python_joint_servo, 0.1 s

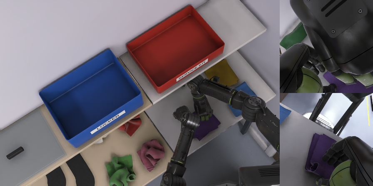R joints 65 10 -73 36 84 -102 -145, 513 -154 36, 11 -2 -99, -98 19 -11, 34, tips 15 22 124, 21 71 125, 4 71 125, -12 71 122, -28 73 109. L joints 45 0 -59 70 17 -75 45, 528 -57 34, -14 3 -99, -97 18 14, 33, tips 15 -23 124, 21 -71 125, 4 -71 125, -12 -71 122, -28 -73 109. Torso joints 469. Base. Camera 51 321 1932, 36 -13 -92, -55 -83 -10
right.servo_j([1.133, 0.180, -1.280, 0.622, 1.466, -1.774, -2.524])
right.gripper.move(0.034)
right.move_thumb(0.015, 0.022, 0.124)
right.move_index(0.021, 0.071, 0.125)
right.move_middle(0.004, 0.071, 0.125)
right.move_ring(-0.012, 0.071, 0.122)
right.move_little(-0.028, 0.073, 0.109)
left.servo_j([0.782, -0.002, -1.023, 1.222, 0.296, -1.310, 0.784])
left.gripper.move(0.033)
left.move_thumb(0.015, -0.023, 0.124)
left.move_index(0.021, -0.071, 0.125)
left.move_middle(0.004, -0.071, 0.125)
left.move_ring(-0.012, -0.071, 0.122)
left.move_little(-0.028, -0.073, 0.109)
torso.move(0.469)
base.move(0.000, 0.000, 0.000)

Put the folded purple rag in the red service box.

right.servo_j([1.147, 0.215, -1.275, 0.703, 1.450, -1.763, -2.480])
right.move_ring(-0.012, 0.071, 0.121)
left.servo_j([0.807, -0.010, -1.012, 1.212, 0.299, -1.314, 0.774])
left.move_index(0.021, -0.070, 0.125)
left.move_middle(0.004, -0.072, 0.125)
left.move_little(-0.027, -0.074, 0.110)
